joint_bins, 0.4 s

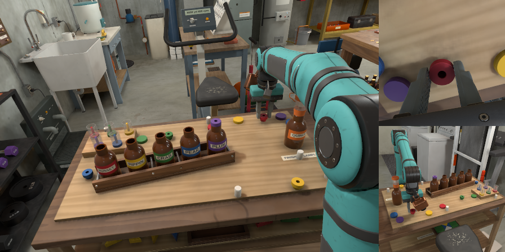R joints -6 13 89 0 78 -2, 782 78 50, 0 0 -100, -14 99 0, 31. Camera -32 201 553, 81 18 -56, 15 -98 -8

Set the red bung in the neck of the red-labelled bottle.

110 117 129 130 139 134 0
